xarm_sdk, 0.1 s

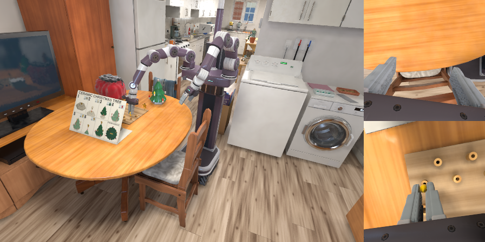R 535 -434 71, 27 3 -96, 11 -99 0, 12. L 486 32 285, 2 -44 -90, -99 14 -9, 94. Base. Camera 1571 571 822, -77 -40 -50, -49 87 6
right.set_servo_cartesian([535.2, -434.3, 70.7, -179.8, -15.5, 6.1])
right.set_gripper_position(104)
left.set_servo_cartesian([485.9, 31.8, 285.1, -174.3, -25.7, -100.5])
left.set_gripper_position(850)
base.move(0.0, 0.0, 0.0)

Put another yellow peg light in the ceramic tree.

right.set_servo_cartesian([535.0, -434.6, 82.3, -179.6, -15.3, 6.1])
right.set_gripper_position(0)
left.set_servo_cartesian([485.9, 31.7, 285.1, -174.3, -25.7, -100.5])
